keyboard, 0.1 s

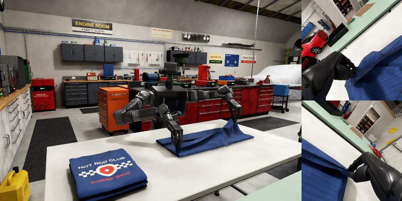R 165 420 1029, 11 97 -22, 45 -24 -86, 0, tips 16 38 125, 21 53 126, 6 53 127, -13 47 122, -28 49 109. L 598 339 1307, 4 100 -8, -43 9 90, 0, tips 15 -41 125, 22 -55 127, 2 -49 125, -12 -47 122, -27 -49 109. Base. Camera 1287, 0 16 99, 100 -1 0

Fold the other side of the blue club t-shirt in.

R> a2 f2 w4 L> a5 f7 w9 i1 q1 j1
